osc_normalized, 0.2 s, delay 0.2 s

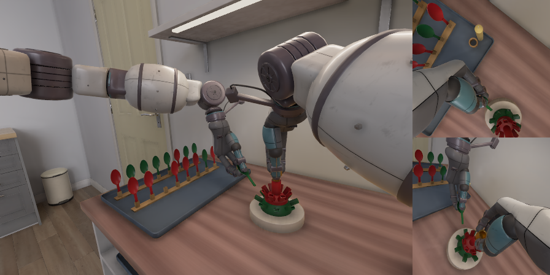R 784 51 130, 0 0 -100, 91 42 1, 17, tips 21 41 152, 33 78 154, 9 78 154. L 828 180 85, -26 -78 -58, -23 -53 82, 0, tips 22 -49 153, 34 -63 155, 9 -62 154. Base. Camera 348 -147 323, 70 68 -23, 68 -73 -7

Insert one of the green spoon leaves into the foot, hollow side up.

[0.000, 0.000, 0.000, 0.000, 0.000, 0.000, 0.97, 0.001, 0.019, -0.008, 0.000, -0.009, -0.003, -0.003, -0.011, -0.003, -0.001, -0.018, -0.003, -0.010, -0.012, 0.000, 1.00, 0.000, 0.000, 0.000, 0.000, 0.000, 0.000, 0.000, 0.000, 0.000, 0.000, 0.000, 0.000]
